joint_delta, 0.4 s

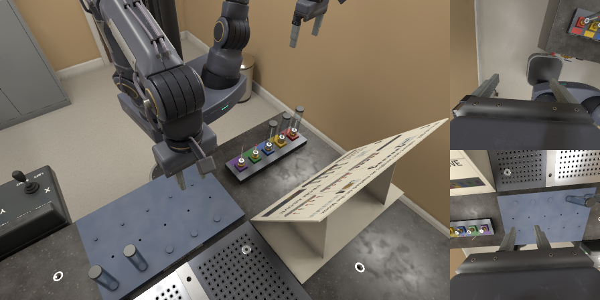R joints -23 23 -37 82 -6 75 -3, 481 -308 200, 0 0 -100, -12 -99 0, 39. L joints -13 -10 -11 109 -22 82 5, 311 301 239, 0 0 -100, 0 -100 0, 110. Torso joints 495. Base. Camera 762 -464 664, -48 43 -77, 67 74 0

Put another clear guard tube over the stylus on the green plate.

R650536499410535511356500 B500500500
